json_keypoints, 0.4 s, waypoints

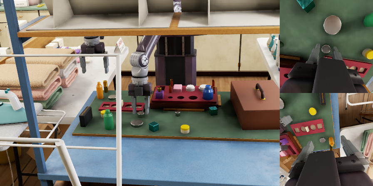R 471 -309 192, 0 0 -100, 0 -100 0, 94. L 562 -97 38, 17 0 -99, 1 -100 0, 43. Base. Camera 1955 171 750, -90 -17 -40, -16 98 -6
{"right": {"points": [471.2, -308.8, 312.1, 471.0, -251.7, 192.1, 471.0, -365.7, 192.1]}, "left": {"points": [541.4, -96.8, 156.3, 562.1, -128.8, 38.2, 561.6, -65.3, 38.0]}, "base": [0.0, 0.0, 0.000]}

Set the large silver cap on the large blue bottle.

{"right": {"points": [471.1, -308.6, 312.1, 471.0, -251.7, 192.1, 471.0, -365.7, 192.1]}, "left": {"points": [541.3, -96.6, 146.7, 562.1, -128.7, 28.6, 561.6, -65.3, 28.3]}, "base": [-0.1, 0.0, 0.000]}
